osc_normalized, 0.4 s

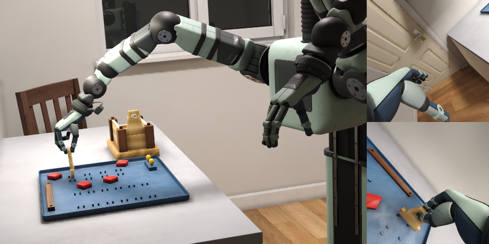R 586 -487 98, 0 1 -100, 96 -28 0, 4, tips 12 30 105, 17 48 106, 4 46 106, -8 34 55. L 437 351 266, 0 0 -100, -100 0 0, 81, tips 13 10 103, 18 -89 104, 3 -89 105, -11 -90 102. Base. Camera 1144 1218 554, -48 -85 -22, -86 50 -7

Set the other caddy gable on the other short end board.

[-0.271, -0.227, 0.366, -0.011, -0.003, -0.344, 1.00, 0.000, 0.000, 0.000, 0.000, 0.000, 0.000, 0.000, 0.000, 0.000, 0.000, 0.000, 0.000, 0.000, 0.000, 0.000, 0.000, 0.000, 0.000, -1.00, 0.000, 0.000, 0.000, 0.000, 0.000, 0.000, 0.000, 0.000, 0.000, 0.000, 0.000, 0.000, 0.000, 0.000, 0.000]
